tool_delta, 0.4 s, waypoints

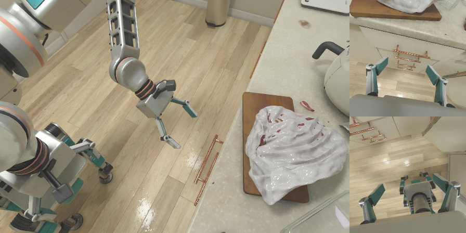R -251 507 120, 0 100 0, -46 0 -89, 144. L 28 599 313, 63 70 -33, -46 0 -89, 120. Camera 729, -1 85 52, 100 1 0

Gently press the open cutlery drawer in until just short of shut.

R500500500500500500501 L498499498500499500524
